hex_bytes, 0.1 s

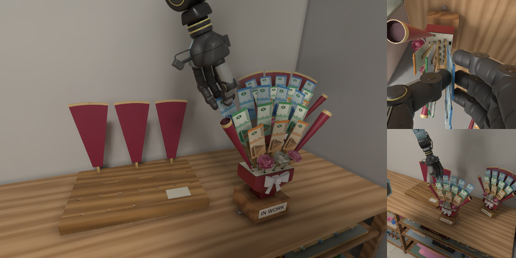R 89 111 588, 39 91 12, -40 5 92, 0, tips 0 -12 175, 30 10 178, 0 12 178, -30 10 178. Base. Camera 490, 1 33 94, 100 -3 0

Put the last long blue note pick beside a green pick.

7F780D7707F5807805EF08007BE80780083B80180082F800800837801800800800
